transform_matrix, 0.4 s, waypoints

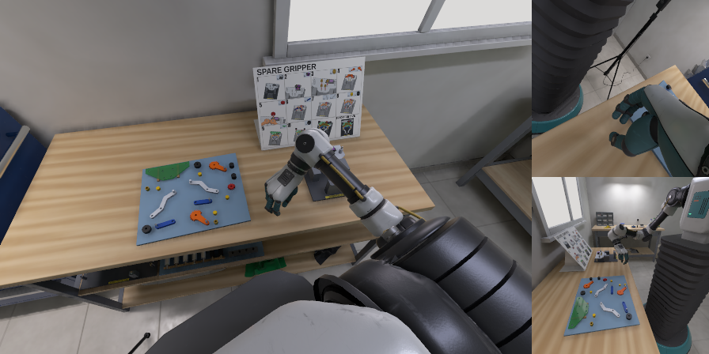R 333 -265 868, -1 7 -100, -15 99 7, 20, tips 14 29 124, 24 64 126, 6 64 125, -10 40 66, -22 39 60. Base. Head -31 53. Camera 59 -43 1494, 51 -31 -80, -52 -85 0
matrix: -0.988 -0.155 -0.008 0.333 -0.155 0.985 0.072 -0.265 -0.003 0.072 -0.997 0.868; gripper: 0.020; thumb: 0.014 0.029 0.124; index: 0.024 0.064 0.126; middle: 0.006 0.064 0.125; ring: -0.010 0.040 0.066; little: -0.022 0.039 0.060
base: 0.000 0.000 0.000
head: -0.548 0.922

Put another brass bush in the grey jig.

matrix: -0.988 -0.154 -0.008 0.333 -0.155 0.985 0.071 -0.265 -0.003 0.071 -0.997 0.868; thumb: 0.015 0.029 0.124; little: -0.021 0.039 0.060
base: 0.000 0.000 0.014
head: -0.547 0.922
